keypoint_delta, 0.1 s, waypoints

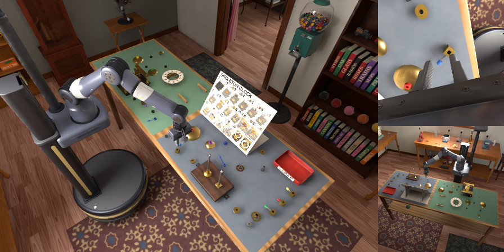R -50 1004 729, -1 100 0, -83 -1 -56, 34. Base. Camera 1099, 0 77 64, 100 1 0

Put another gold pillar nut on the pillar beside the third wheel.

R514498479503500497501500501 B500500500
